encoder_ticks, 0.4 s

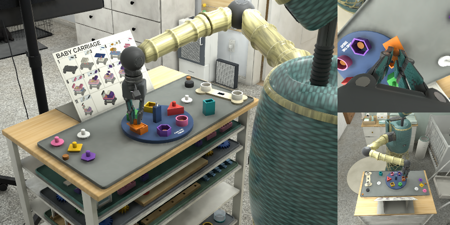R joints 109 50 70 113 100 79 -48, 684 -179 97, 0 0 -100, 95 30 0, 15. Torso joints 542. Base. Camera -17 1060 871, 37 -80 -47, -91 -41 -2
3287,2618,2844,3332,3184,2951,1505,15,542,0,0,2048

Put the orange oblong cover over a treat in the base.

3283,2640,2841,3331,3177,2951,1397,0,542,0,0,2048
